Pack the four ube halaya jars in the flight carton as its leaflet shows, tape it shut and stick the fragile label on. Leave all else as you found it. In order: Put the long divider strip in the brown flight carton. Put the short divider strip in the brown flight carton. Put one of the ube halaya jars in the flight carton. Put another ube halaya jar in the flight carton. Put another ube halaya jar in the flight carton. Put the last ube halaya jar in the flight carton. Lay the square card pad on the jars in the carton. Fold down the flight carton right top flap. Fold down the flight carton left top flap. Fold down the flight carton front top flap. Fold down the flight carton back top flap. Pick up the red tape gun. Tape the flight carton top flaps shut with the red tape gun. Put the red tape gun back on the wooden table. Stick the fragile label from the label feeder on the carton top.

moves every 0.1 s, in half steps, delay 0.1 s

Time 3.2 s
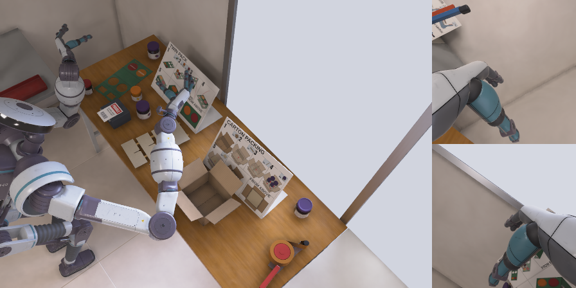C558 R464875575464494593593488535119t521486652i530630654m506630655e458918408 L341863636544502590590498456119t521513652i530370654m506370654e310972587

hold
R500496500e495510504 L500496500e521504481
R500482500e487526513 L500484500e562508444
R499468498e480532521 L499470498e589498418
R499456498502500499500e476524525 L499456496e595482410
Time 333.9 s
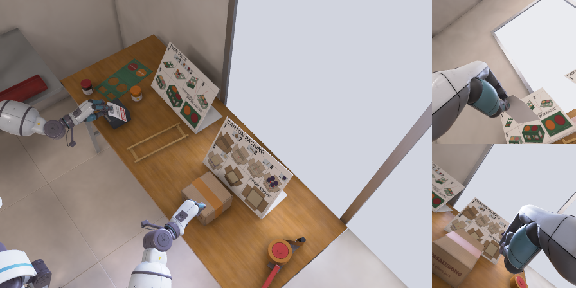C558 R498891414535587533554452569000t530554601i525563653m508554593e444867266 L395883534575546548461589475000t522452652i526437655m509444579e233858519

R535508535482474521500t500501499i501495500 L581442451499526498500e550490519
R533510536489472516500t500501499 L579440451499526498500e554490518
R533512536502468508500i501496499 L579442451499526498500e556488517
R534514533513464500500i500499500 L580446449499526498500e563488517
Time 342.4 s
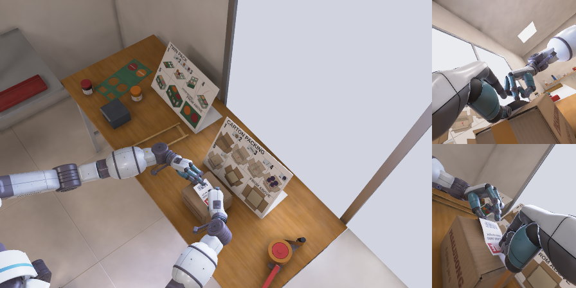C558 R514932449500584554500446584000t530555600i526560654m508554593e450898309 L499924464575542449465591524009t521466653i524425655m509447591e346925466

Ri500499500 Lt501497500m500499501
hold
Ri500497498
Ri501495498 L494500508t501498500
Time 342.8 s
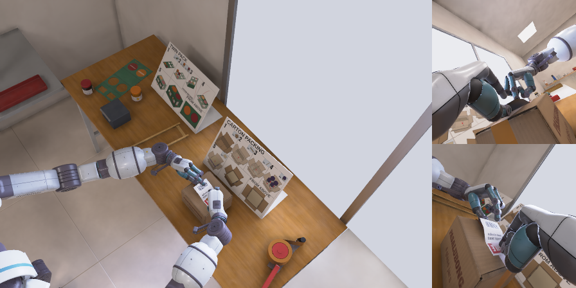C558 R514932449500584554500446584000t530555600i526561654m508554593e450898309 L499924464575542449465591524007t522463653i524425655m509446592e346925466

L486498521
Ri501493498 L476498531
Ri501491497 L472494537
Ri501492497 L470494537t499498499
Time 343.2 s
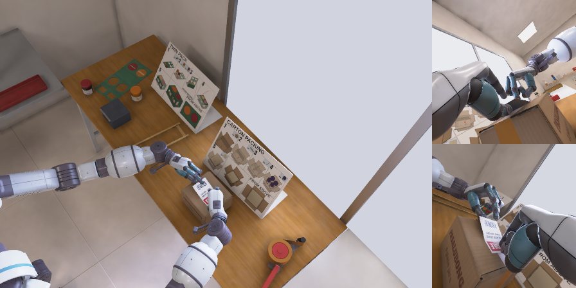C558 R514932449500584554500446584000t530555600i526561654m508554593e450899309 L496924467575542449465591524007t523463654i524425655m509446593e343926469

Ri501492496 L470494537
R493512498 L469480540t498498499
R479512499i501493497e500496481 L469456540
R468510500i500497499 L469440540
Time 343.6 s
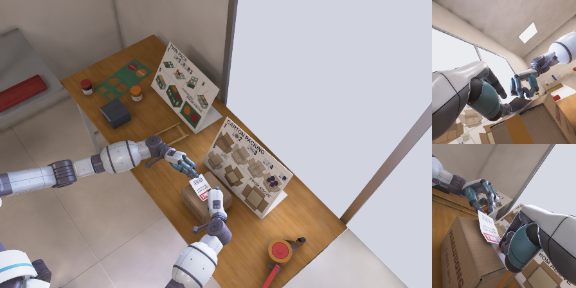C558 R513932449500584554500446584000t530555600i526559653m508554593e450898308 L490921475575542449465591524005t522461653i524425655m509446593e337926475

R462512506i500496499 L468436538t500499500
R463512516i501493497 L467436540t500498500
R467512528i501492496 L467440540e478486530
R469512533i502490496 L476456531
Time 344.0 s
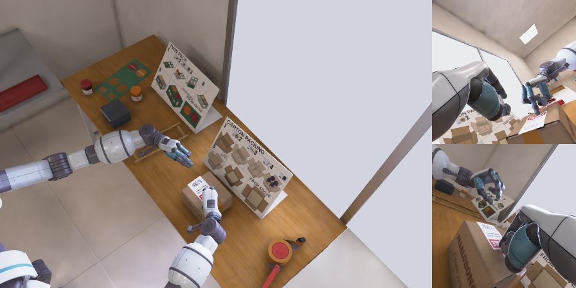C558 R506932451500584554501446584000t530555600i526557652m508554593e450898306 L483907483575543449465590524004t521460653i524425655m509446593e331923483

R468514536i501493497 L490480516
R468516536i501494497
R470516537i501495497e504500518 L504502501
R481516538i501496498
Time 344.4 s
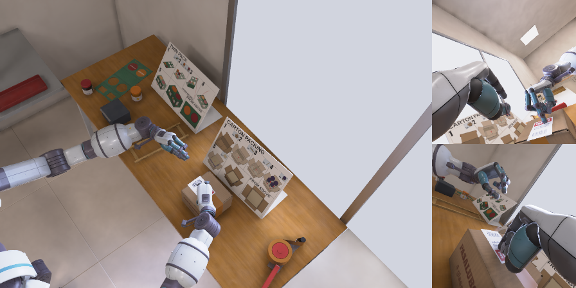C558 R501931457500585553500447585000t530555600i528550649m508554593e450897309 L480903486575542449465591524003t521459653i524425655m509446593e330923484

R497516537
R514518536
R526518534
R532518521
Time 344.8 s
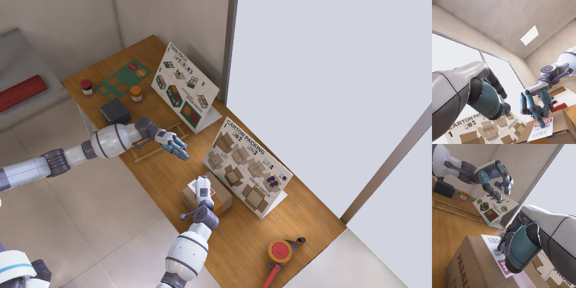C558 R501931464499585553500447585000t530554600i529546647m508554593e451898316 L480902486575542449465591524003t522459653i524425655m509446593e330923484

R533518506
R536518488
R534518476
R534516468e500500487
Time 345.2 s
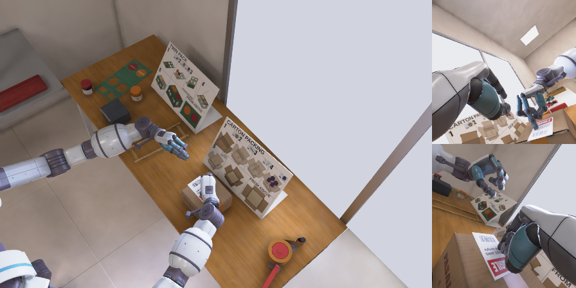C558 R507931464499585553500447585000t530555600i528551650m508554593e451898319 L480903486575542449465591524003t522459653i524425655m509446593e330923484

R532516464i500495498e499498485
R532516464i500494497e499500485
R532514464i500493497e498502488
R532514464i501492496e498502488
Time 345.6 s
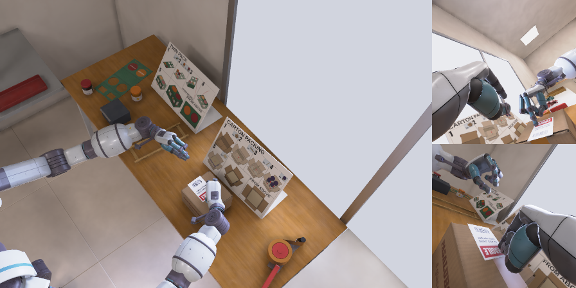C558 R513932457500584554500446584000t530555600i527554651m508554593e451898316 L480903486575542449465591524003t522459653i524425655m509446593e330923484

R532514464e499500490
R529504467e501494489
R525490473
R519468481i501493497
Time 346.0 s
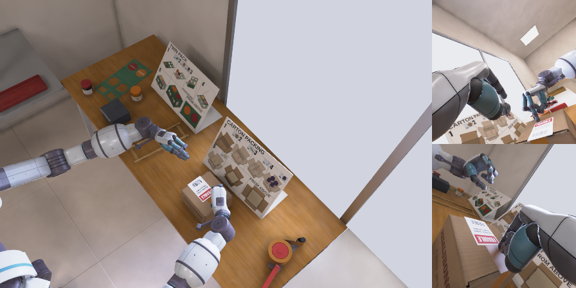C558 R518931451500585553500447585000t530555600i527551650m508554593e451897313 L481903486575542449465591524003t522459653i524425655m509446593e331923484

R511442488i499502501
R504446492i498507503
R501472497i499507503
R500498500i499506503
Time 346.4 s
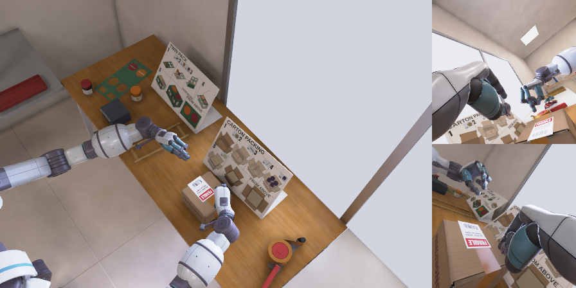C558 R520922449500585553500447585000t530555600i527554651m508554593e452893312 L481902486575542449465591524003t522459653i524425655m509446593e331923484

hold
Ri500502501
hold
hold
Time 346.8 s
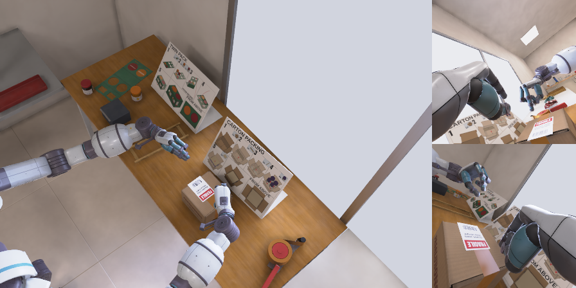C558 R521922449500585553500447585000t530555600i526560654m508554593e452893312 L481903486575542449465591524003t522459653i524425655m509446593e331923484

R498498501 L497498499
R498498501
hold
hold
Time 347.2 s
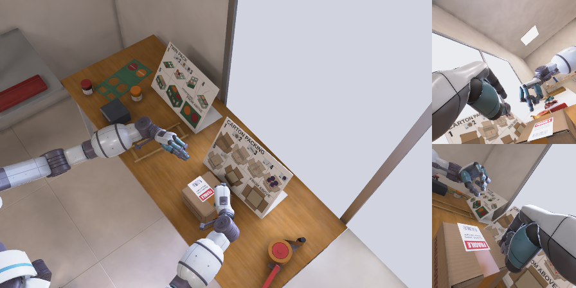C558 R520922449500585553500447585000t530555600i526560654m508554593e452893312 L481903486575542449465591524003t522459653i524425655m509446593e330923484

R473506519
R448512540e499502498
R433516551e498504501
R435512551e499504503
